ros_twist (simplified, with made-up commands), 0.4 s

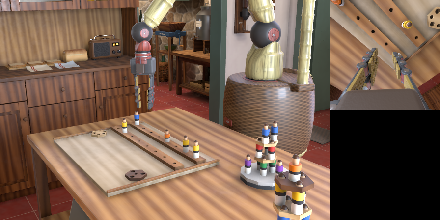R 582 7 130, 0 1 -100, 85 -52 -1, 34. Base. Camera 981 1478 537, -30 -91 -28, -95 32 -2

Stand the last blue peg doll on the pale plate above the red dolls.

twist: {linear: {x: 0.042, y: -0.108, z: -0.034}, angular: {x: 0.01, y: 0.00, z: 0.12}}
gripper: {position: 0.034}
cmd_vel: {linear: {x: 0.000, y: 0.000}, angular: {z: 0.000}}
